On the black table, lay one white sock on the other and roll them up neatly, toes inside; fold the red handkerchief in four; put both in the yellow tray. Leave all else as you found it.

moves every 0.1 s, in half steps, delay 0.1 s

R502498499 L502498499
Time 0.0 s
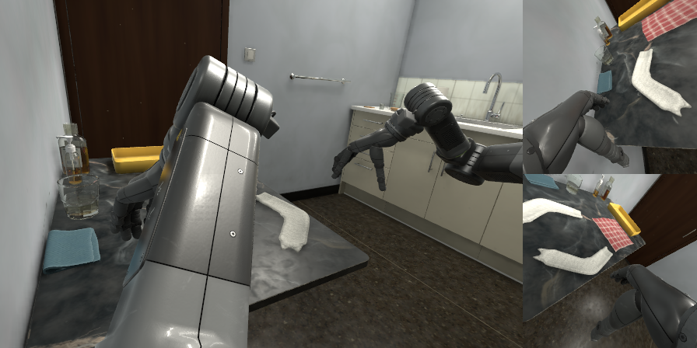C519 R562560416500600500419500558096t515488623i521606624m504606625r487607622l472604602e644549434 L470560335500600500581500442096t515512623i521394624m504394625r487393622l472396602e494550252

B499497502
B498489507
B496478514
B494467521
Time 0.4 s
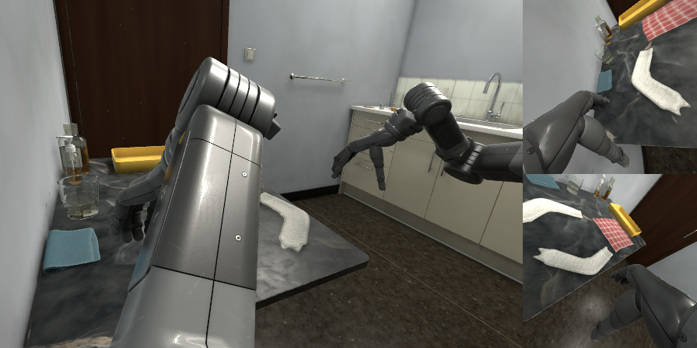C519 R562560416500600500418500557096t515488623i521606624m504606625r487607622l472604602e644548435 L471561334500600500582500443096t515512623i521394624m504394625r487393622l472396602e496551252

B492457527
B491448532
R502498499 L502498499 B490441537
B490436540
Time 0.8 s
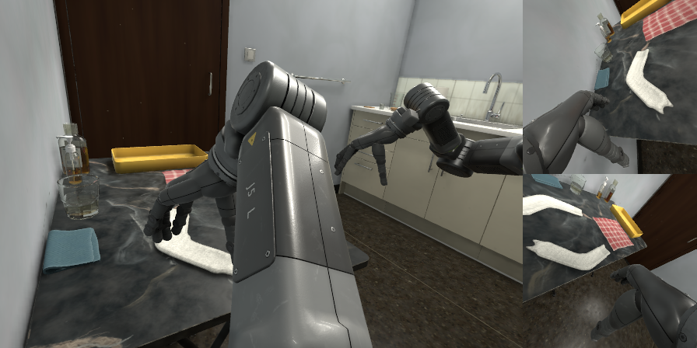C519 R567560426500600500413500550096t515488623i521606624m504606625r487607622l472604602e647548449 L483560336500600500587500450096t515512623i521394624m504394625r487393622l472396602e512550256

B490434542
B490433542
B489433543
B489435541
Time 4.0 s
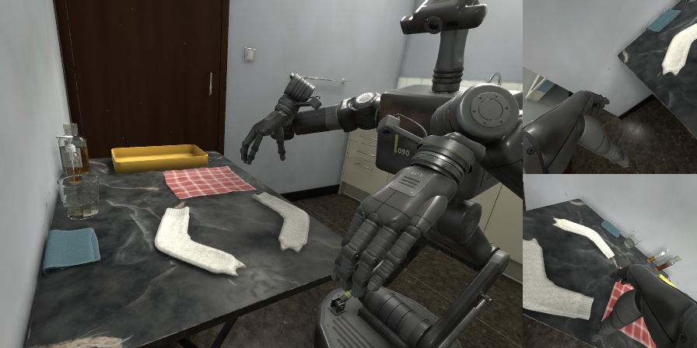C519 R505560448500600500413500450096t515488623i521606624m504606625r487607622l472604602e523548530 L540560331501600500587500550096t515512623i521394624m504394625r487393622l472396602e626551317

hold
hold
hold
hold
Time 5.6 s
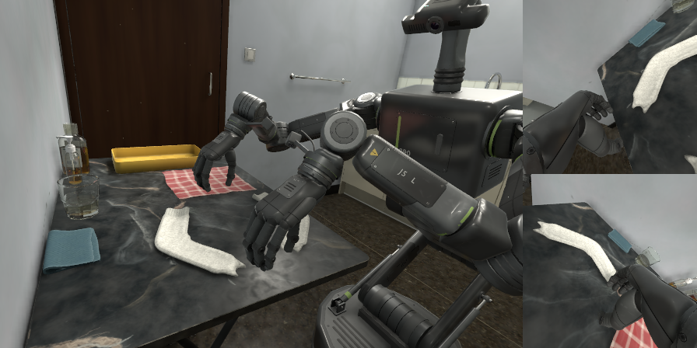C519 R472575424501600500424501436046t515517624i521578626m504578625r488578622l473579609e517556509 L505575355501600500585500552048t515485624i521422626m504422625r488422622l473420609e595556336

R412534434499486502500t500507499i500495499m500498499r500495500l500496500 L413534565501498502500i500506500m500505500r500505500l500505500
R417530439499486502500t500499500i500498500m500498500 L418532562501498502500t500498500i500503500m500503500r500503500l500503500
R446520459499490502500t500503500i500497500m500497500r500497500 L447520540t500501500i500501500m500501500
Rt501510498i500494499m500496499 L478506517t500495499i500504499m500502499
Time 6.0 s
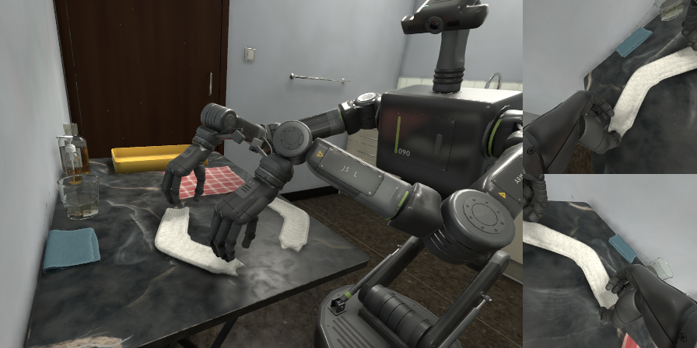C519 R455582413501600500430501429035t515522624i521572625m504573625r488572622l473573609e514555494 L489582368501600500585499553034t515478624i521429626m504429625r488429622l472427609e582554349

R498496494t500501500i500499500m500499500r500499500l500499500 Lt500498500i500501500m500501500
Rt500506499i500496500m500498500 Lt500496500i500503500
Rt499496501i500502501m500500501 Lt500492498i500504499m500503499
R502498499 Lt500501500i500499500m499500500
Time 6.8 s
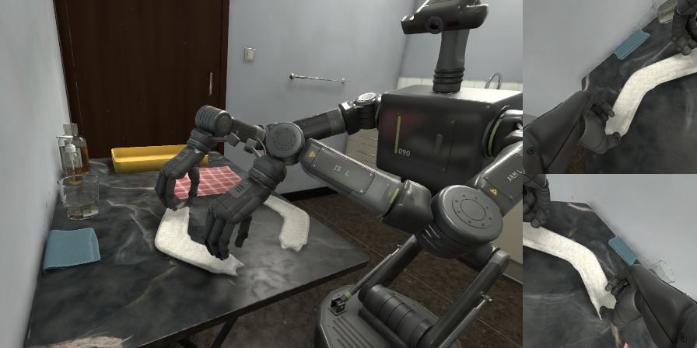C519 R454582411500600500431500428030t515524624i521569626m504570625r488570622l472572609e514554491 L487582369500600500585500553031t515476624i521430625m504430625r488429622l472427609e580553352

hold
hold
R502506499 L503506497
R504522499 L503522497
R503532497 L503534497
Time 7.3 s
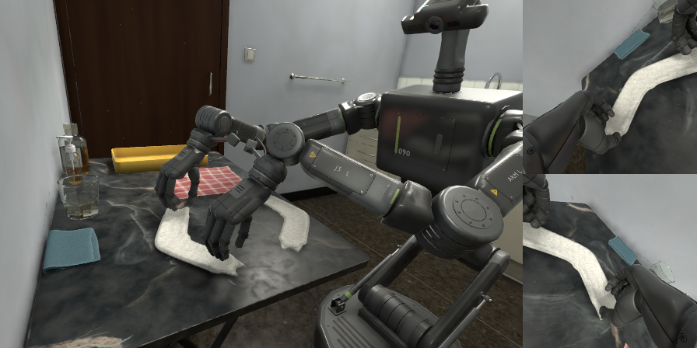C519 R454583411500600500431500428030t515524624i521569626m504570625r488570622l472572609e514554491 L488583368500600500585500553031t515476624i521430625m504430625r488429622l472427609e580553352

R501532498 L502532499
R501522498 L502524499
R502514499 L502514499
R502508501 L504508499
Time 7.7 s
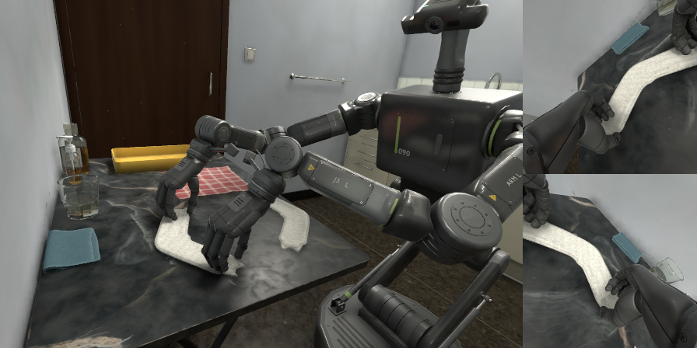C519 R454588411500600500431500428030t515524624i521569626m504570625r488570622l472572609e515557491 L487589368500600500585500553030t515476624i521430625m504431625r488429622l472427609e581556353

R502510501 L504510499m500499500
hold
hold
Ri500501500
hold
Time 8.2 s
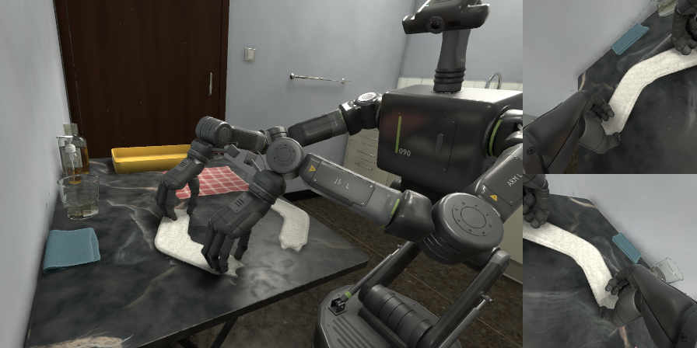C519 R454589411499600499431498428030t515524624i521569625m504569625r488570622l472572609e515558491 L487589368499600500585501553030t515476624i521431625m504431625r488429622l472427609e581557353

hold
Lm500498501
hold
Rt500504500i500496500m500496500r500495500l500495500 Lt500495500i500504500m500504500r500505500l500505500
hold
Rm500496500r500495500l500495500 Lr500505500l500505500
Rt500504500i500496500m500496500r500495500l500494500 L504508501t500496500i500504500m500504500r500505500l500505500
Rt500504500i500496500m500496500r500495500 Lt500496500r500505500l500505500
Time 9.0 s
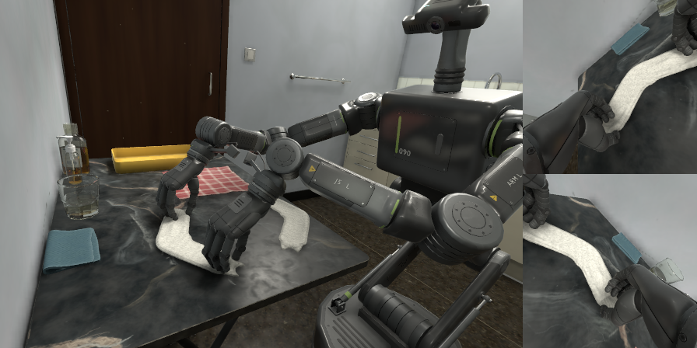C519 R454589410499600499431499428024t515527624i521566625m504565625r488566622l472568609e515558490 L487589368499600500585501553023t515472624i521434625m504435625r488434622l472432609e581557353

Rt500504500i500496500r500495500l500494500 Li500503500m500504500r500505500l500505500
R502508501t500505500i500496500m500496501r500495500l500494500 Lt500496500i500503501m500504501r500505500l500505500
Rt500505500i500496501m500496501r500495500l500494500 Lt500496500i500503501r500505500l500505500
Rt500506500m500496501r500495500l500494500 Lt500496500i500504500m500504500r500505500l500505500
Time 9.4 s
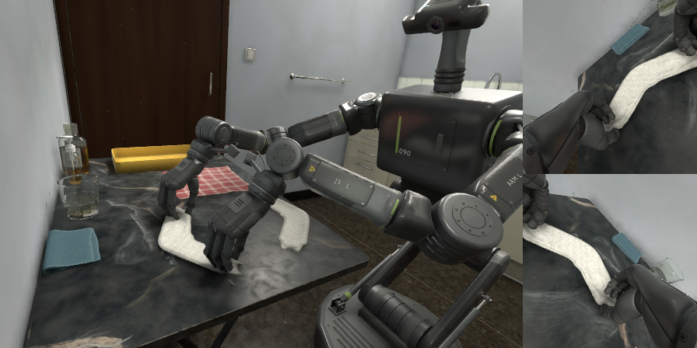C519 R454589410500600499431499428017t515529625i521562625m504561625r488560622l472561610e515557490 L487589368499600500585501553015t515468624i521437625m504439625r488440622l472438609e581557353

Rt500506500i500495500m500495500r500494500l500494500 Lt500496500i500506500m500505500r500505500l500505500
Rt500505500i500494500m500495500r500494500l500494500 Lt500496500i500506500m500505500r500505500l500506500
Rt500505500i500494500m500495500r500494500l500494500 Lt500496500i500505500m500504500r500505500l500506500
Rt500506500i500494500m500495500r500494500 Lt500496500i500506500m500505500r500506500l501506500
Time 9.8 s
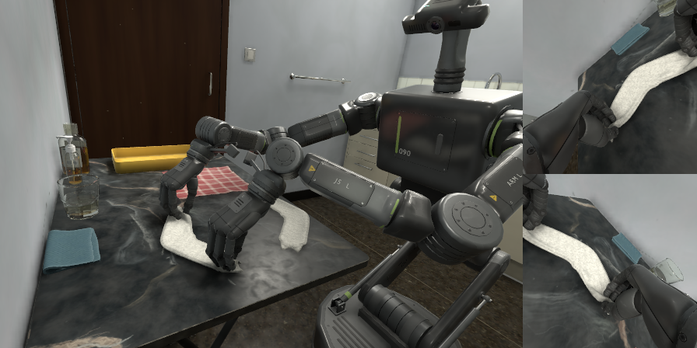C519 R453589410499600499431499428004t515536625i521556626m504555625r488553622l472553610e515557490 L487589368499600500585501553005t515464624i521442626m504444625r488446622l472444609e581557353

Rt500506500i501494499m500495500 Lt500495500i500506500m500505500r500506500l501505500
Rt500508499i501493498m500495500 Lt500495500i500503500
Rt500505499i500497499m500496500 Lt500493500i500500499m500505500
Rt501510497i499494498m500498499 Li500501499m500503500
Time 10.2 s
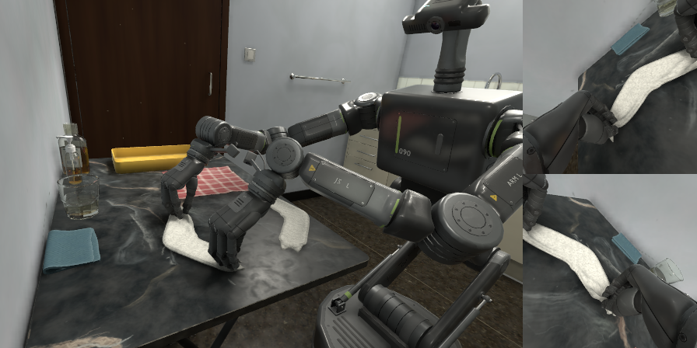C519 R453588410499600499431499428000t515537626i522552626m504551626r487548622l472549610e515557490 L487588368499600500585501553000t515462625i521447626m504448626r488453622l473451610e581557353

Rt501516495i498492497m500497498 Lt501491497i500507498m500502499
Rt502519493i499490496m500496497 Lt501486494i500511497m500503498
Lt502482493i499512496m500504497
R508494506 L507494502
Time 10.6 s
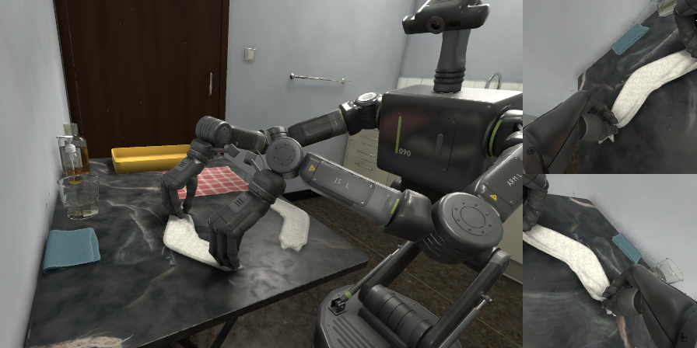C519 R454588410499600499431499428000t515538626i521552626m504551626r488547622l472549610e515557490 L487589368499600500585501553000t515462626i521448626m504449626r488453622l473451609e581557353

R515466510503502497500 L514466506501502498500t502482494
R528434517503504497500m501495498 L522434510503504495500
R544408521503508497500 L532410518503506495500
R558406529505510496500 L543406525504510493500
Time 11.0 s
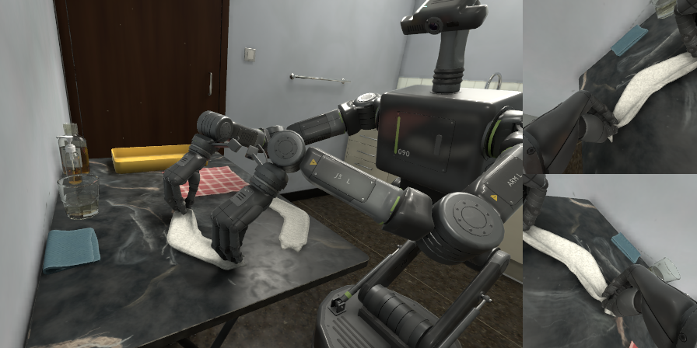C519 R456584412501600501430501429000t515538625i522552626m503552625r488547622l472549610e514556492 L489584369501600501585499552000t514461625i521449626m503449625r488453622l473451609e581555352

R566408533507512494500 L548408528504512493500e495460483
R555426530507510494500 L540426522504510493500e497458482
R532458516 L524458510e499470488
R512486505
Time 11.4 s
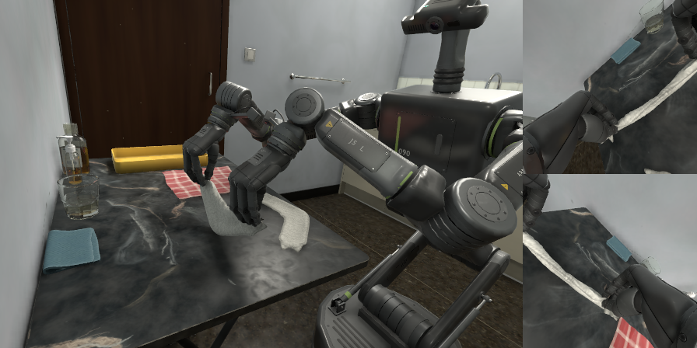C519 R467567418504600503425505434000t515538625i522552626m504552626r488547622l472549610e513551497 L497566374505600503588494546000t514461625i521449626m503449625r488453622l473451609e580548348

R502498499501500498500
R502498499
hold
hold
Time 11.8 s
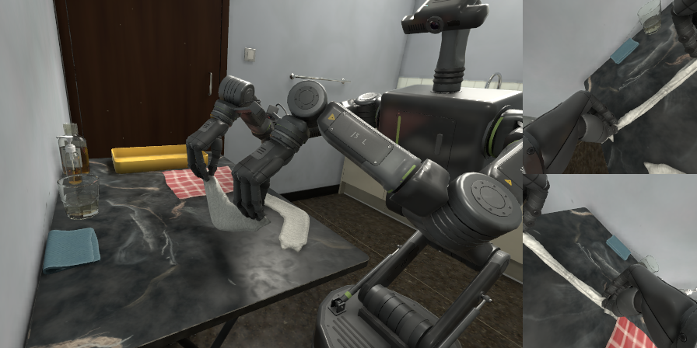C519 R468565418505600504425507435000t515538625i522552626m504552626r488547622l472549610e513550497 L498565374506600503589493546000t514461625i521449626m503449625r488453622l473451609e580546348

hold
hold
R502500499 L502500501
hold
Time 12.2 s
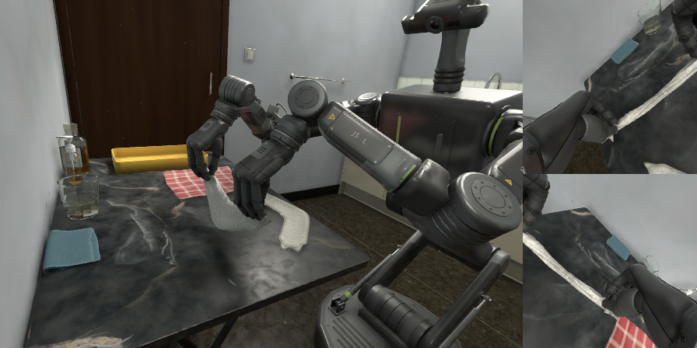C519 R468565419505600504425507435000t515538625i522552626m504552626r488547622l472549610e513550497 L498565374506600503589493546000t514461625i521449626m503449625r488453622l473451609e580546348

L504498501
hold
hold
hold
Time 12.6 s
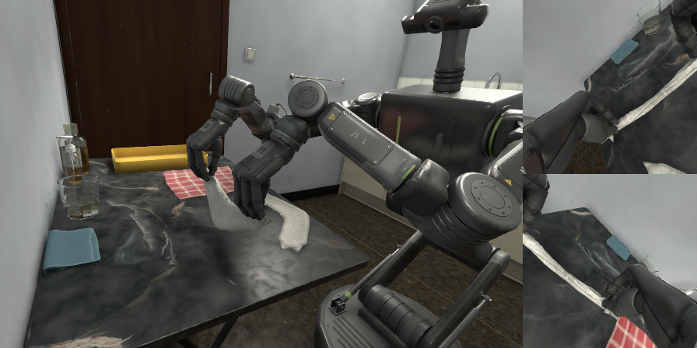C519 R468565419505600504425507435000t515538625i522552626m504552626r488547622l472549610e513550497 L498565375506600503589493546000t514461625i521449626m503449625r488453622l473451609e580546348

hold
hold
hold
R539498520503506495500 L529498514503508495500e508492485
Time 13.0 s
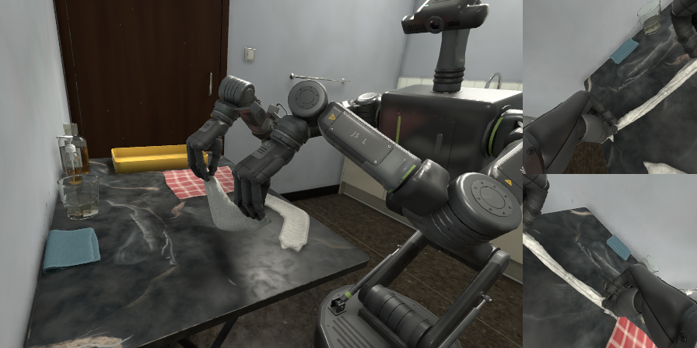C519 R468565419505600504425507435000t515538625i522552626m504552626r488547622l472549610e513550497 L498565374506600503589493546000t514461625i521449626m503449625r488453622l473451609e580546348

R578498540508514491500 L555498532505514490500e516482468
R604496555509518489500 L573496543507518488500e520472461
R606496556509518489500e509504545 L576496545507518488500e518470463
R604498555509518487500e506482555 L575498543506520486500e515480475
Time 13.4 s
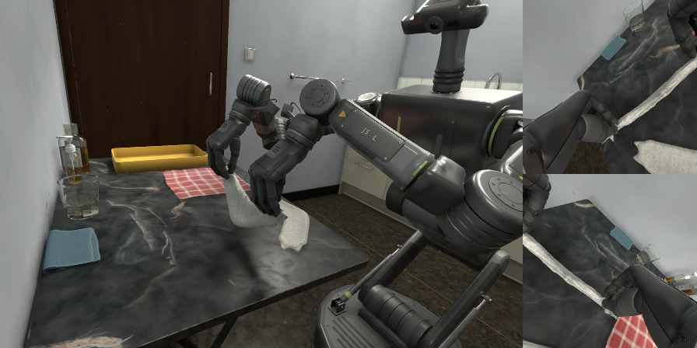C519 R482565426511599508420513442000t515538625i522552626m504552626r488547622l472549610e514552502 L508565381513599505592486538000t514461625i521449626m503449625r488453622l473451609e583544343

R604498555509518487500e501460560 L575500543506520484500e512494484
R604498555509518487500e502446564 L573498543504518484500e510488485
R606498556508518485500e503438562 L574498545504518486500e509470481
R606498556508520485500e507436558 L573498543504518486500e509464481
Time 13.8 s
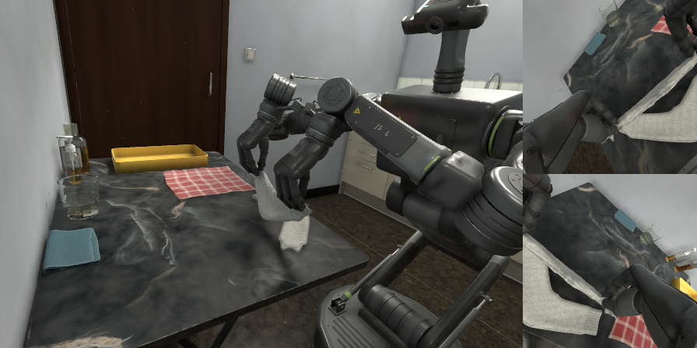C519 R502565437519598511415522452000t515538625i522552626m504552626r488547622l472549610e515546514 L522565389523597506594477526000t514461625i521449626m503449625r488453622l473451609e585541339

R602500556508518483500e509440552 L573502541504518484500e508468485
R587506548508516483500e511462538 L559508537504516484500e502474493
R565516537508514483500e510484528 L544516529504514484500e499488498
R527526519506510486500 L513526515502510487500
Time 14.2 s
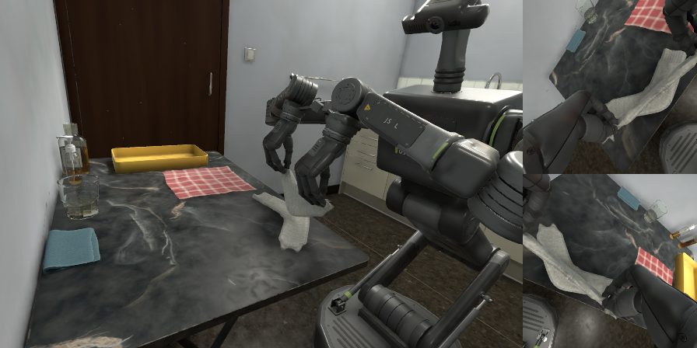C519 R520566447530595512413532464000t515538625i522552626m504552626r488547622l472549610e517536524 L535566397532594505593467514000t514461625i521449626m503449625r488453622l473451609e587534336

R491532505505504488500 L484532503503506489500
R464536492504502491500 L460536491502502491500
R452538487502500493500 L450538487502500493500
R452544485503500495500 L450544487501500496500
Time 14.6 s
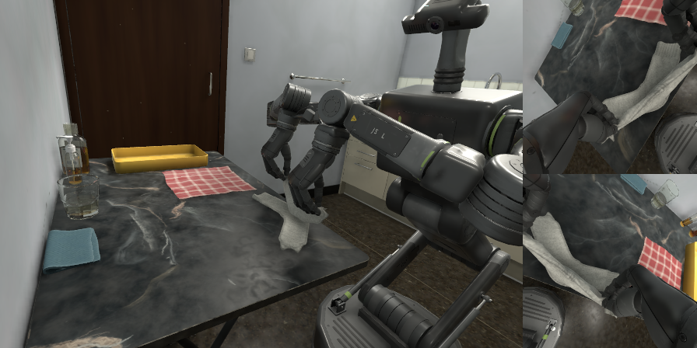C519 R518573448538592514414540468000t515538625i522552626m504552626r488547622l472549610e518537526 L532573397540592505591460510000t514461625i521449626m503449625r488453622l473451609e585536338

R457550488 L457552488501500496500
R466558491501500498500 L466558489501500496500
R473558493501500498500 L472558491t502483494m501504499
R486538496t501513496i499494498m500497499r500502500l500502500 L486538496t502488496i499506498m501501499r500497500l499497500
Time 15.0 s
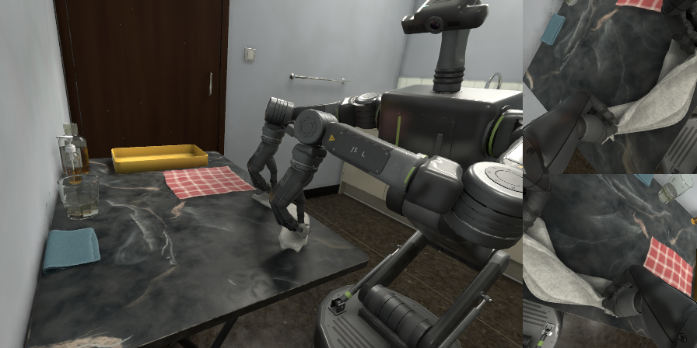C519 R510583446541590515416543468000t515538625i522552626m504552626r488547622l472549610e518541524 L523583395543590505589456510000t514461625i521449626m503449625r488453622l473451609e583540342

R495512497499500502500t501507498i499498499m500500499r500505500l500505500 L496514499t501494498i500502499m501499500r500495500l500496500
R502494499t500496499i499507500m500507500r500509500l500511500 L502494499499500504500t501504499i500493500m500492500r500489500l499486501
R504492501t500502499i499502499m500502499r500505500l500505500 L504490499t501499499i500498499m500498500r500494500l500495500
R502492499499500502500t501496499i500507499m500507499r500508500l500506500 L502492499499498504500t501505499i500492499m500493500r500492500l500495500
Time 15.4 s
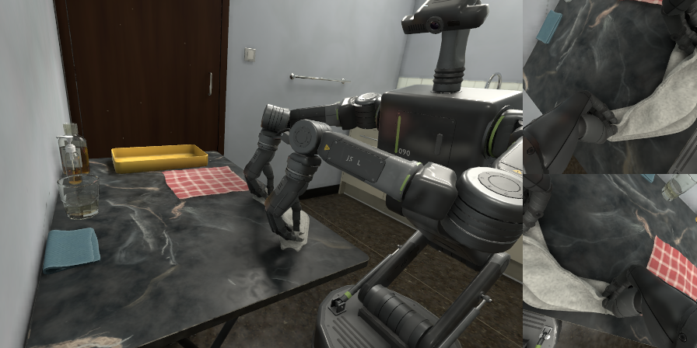C519 R508586445540590515415543468001t515538625i521554626m504555626r488553622l472556610e518543524 L522586395542590505590457510001t515462625i521446626m504445625r488446622l472443610e583542343

R502492499499500504500t500492500i500509500m500507500r500508500l500508500 L502492499t500508500i500491500m500492500r500491500l500493499
Rt500492500i500508500r500508500l500506500 Li500492500m500492500
Rr500506500l501506500 Lt500505500l500493500
R502496499 L502498499m500499500
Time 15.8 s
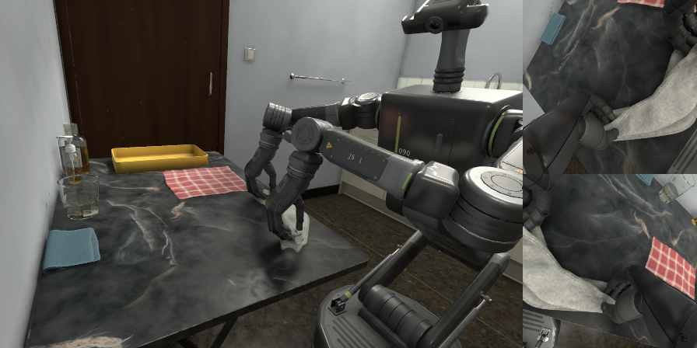C519 R508586445538591515415541468016t515531624i521563625m504563625r488562622l472564610e518543525 L522585395541591505590459511017t515469624i521437625m504437625r488437622l472436609e583542342

Rr500501500
hold
hold
R501470498494500514500t500495500i500505500m500506500r500505500l500505500 L503470497499500517500t500506500i500494500m500494500r500494500l500494500
R500444494489498528500t500497500i500503500m500503500r500503500l500503500 L504442493496500530500t500503500i500497500m500497500r500497500l500497500e520476469
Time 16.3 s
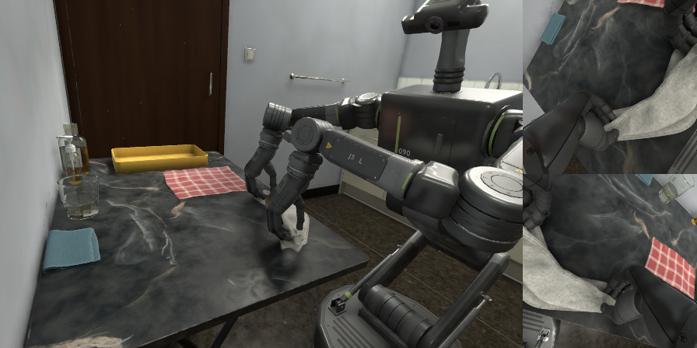C519 R508585445538591515415541468018t515530624i521563625m504563626r488564622l473566610e518543524 L522585395541591505590459511018t515469624i521437625m504437625r488436622l472434610e583542342

R505434482487492533500t500493500i500507500m500507500r500507500l500507500 L514428477496500535500t500506500i500494500m500494500r500494500l500494500e533470455
R511452468489484526500 L528438461496498528500t500504500
R514476448491474519500 L542456436498494521500
R518492432493466512500 L553464418498492515500
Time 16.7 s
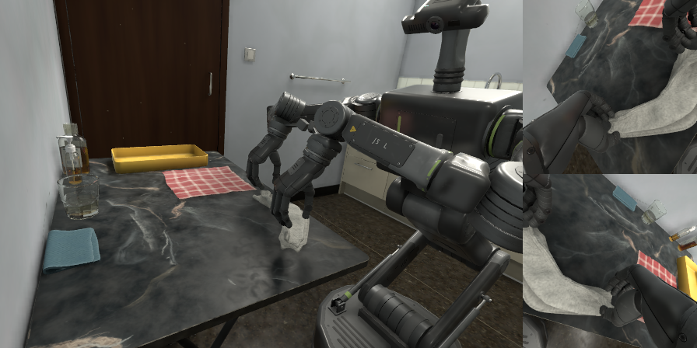C519 R508576442521597509411523461030t515524624i521570625m504570626r487570622l473572610e518540525 L523575391523597503597477512029t515475624i521431625m504431625r488430622l472428610e588538335

R524502424494460508500 L562472407498492509500
R524504420496458507500e482510445 L567474403498494507500
R526508419496458507500e484510444 L569476401498494507500
R524506420493458506500e487510441 L569474401498492507500
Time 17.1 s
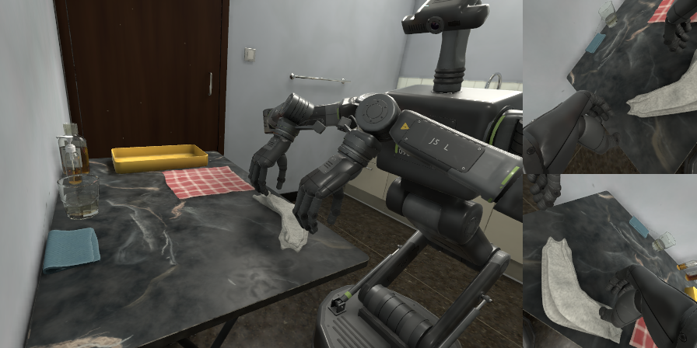C519 R511576428512599509422515439033t515523624i521571625m504571626r487571622l473573610e514542516 L533569374514599503597486517032t515477624i521430625m504430625r488429622l472427610e605537322

R524508420493460504500e490514445 L567474401498492507500
R523508422493460504500 L566474404498492507500
R523508420493458506500 L567474403498492507500
R523506422491458505500 L567476403498492507500
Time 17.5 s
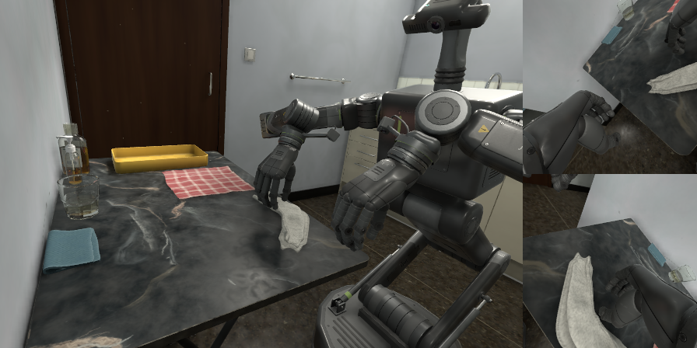C519 R515578413506600508441510420033t515523624i521571625m504571626r487571622l473573610e512544505 L546564355509600502597491522032t515477624i521430625m504430625r488429622l472427610e627534313

R523506420491458505500 L567474401498492507500e622476489
R523508422490460503500 L567474401498492507500
R523508422492460502500 L566472404498492509500
R521506429492462502500 L562474411498492507500
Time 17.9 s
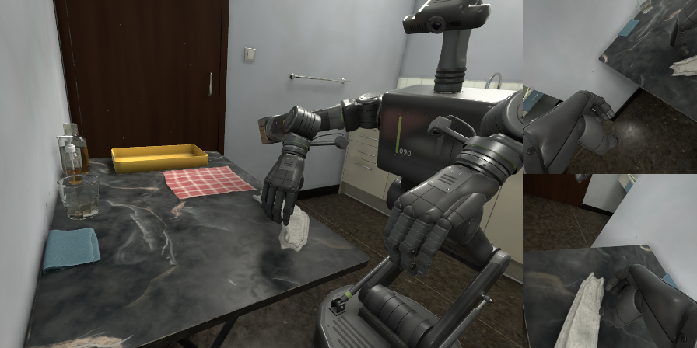C519 R519579397501600504465504406033t515523624i521571625m504571626r487571622l473573610e511547494 L558560336504600501596496528032t515477624i521430625m504430625r488429622l472427610e650530311

R513502452494474502500 L541484442
R505500482 L518492476499498502500
hold
hold
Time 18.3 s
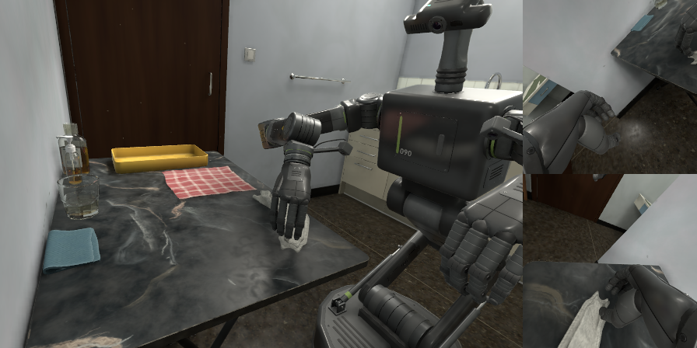C519 R522580386500600501483501401033t515523624i521571625m504571626r487571622l473573610e512548486 L567557323500600501595500531032t515477624i521430625m504430625r488429622l472427610e664528313

hold
hold
hold
R501498504 L499498504
hold
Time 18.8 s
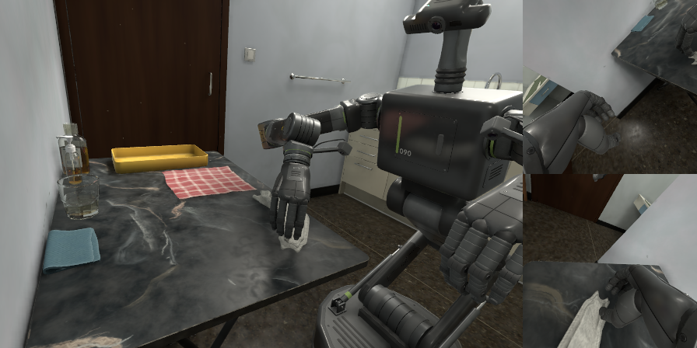C519 R522580387500600501483501401033t515523624i521571625m504571626r487571622l473573610e512548486 L567557323500600500595500531032t515477624i521430625m504430625r488429622l472427610e664528313

hold
hold
R504516507500498500500
R505534511500496500500
R505544511500496500500
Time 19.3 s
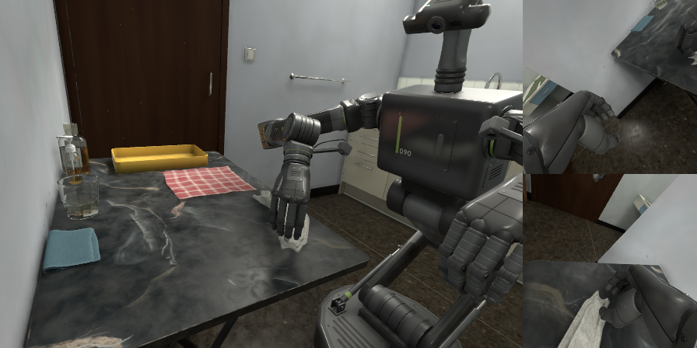C519 R522581387500600501483501401033t515523624i521571625m504571626r487571622l473573610e512549487 L566557323500600500595500531032t515477624i521430625m504430625r488429622l472427610e664528313

R502538506498496501500t500502500i500498500m500498500r500498500l500498500
R501522504t501505499i500499500e502506506
R501508504t501510498i500497499m500497499r500494500l500494500
R502504506t501515497i500495499m500497499
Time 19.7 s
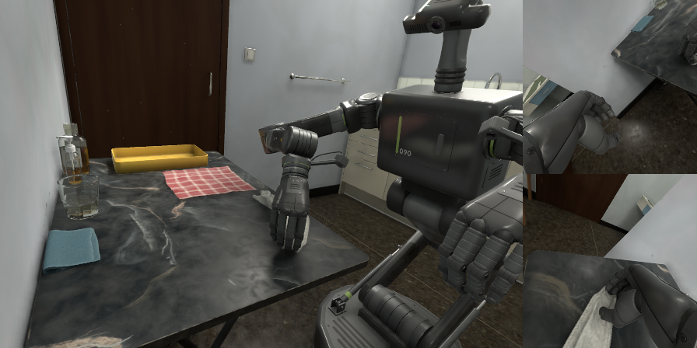C519 R522588388500600500486500401031t515523624i521570625m504570626r488570622l473572610e513552489 L566557323500600500595500531032t515477624i521430625m504430625r488429622l472427610e664528313

Rt501513497i500494499m500497499
R502502506t501509498m500497499r500498500
R502500506t501505499i500496500m500497500r500498500l500498500
R502500506t500504500i500497500m500497500r500497500l500497500
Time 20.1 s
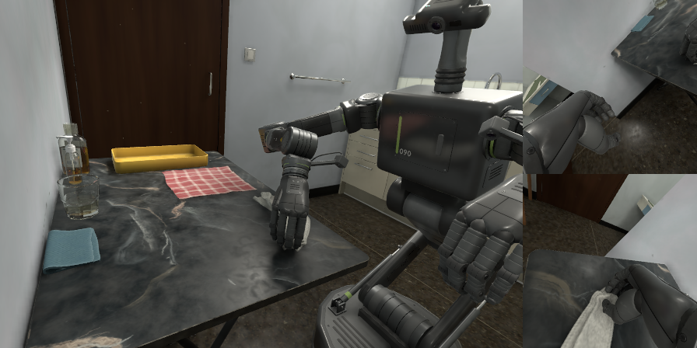C519 R522589389500600500486500401012t516538621i521564624m504566624r488565622l473567610e513552489 L566557323500600500595500531032t515477624i521430625m504430625r488429622l472427610e664528313

R502500506
R502500506t500504499i500497499m500497499r500497500l500497500
R502500506i500496499m500497499r500497500l500497500
R502500506t500503499
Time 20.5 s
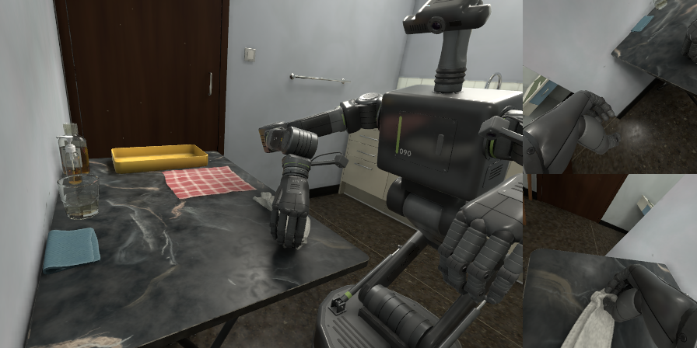C519 R523589389500600500486500401006t516541621i521562624m504563624r488562622l473564610e513552490 L566557323500600500595500531032t515477624i521430625m504430625r488429622l472427610e664528313

R500498506m500498500
R500498506r500499500l500499500
Rt500502500r500499500
Ri500497500m500499500l500499500
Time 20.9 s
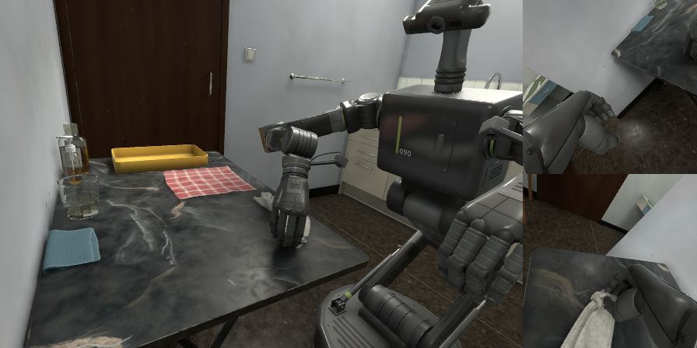C519 R523589390500600500486500401002t516543621i521560624m504561624r488560622l473562610e513552491 L566557323500600500595500531032t515477624i521430625m504430625r488429622l472427610e664528313

Rm500498500r500499500
Rt500503499i500496499r500498500l500498500
Rt500504499i500496499m500498500
Rm500498500r500498500l500498500
Ri500496499
Ri500495499
R502484506498500501500t500504499m500498500r500499500l500499500
R503456512496500501500t500505499
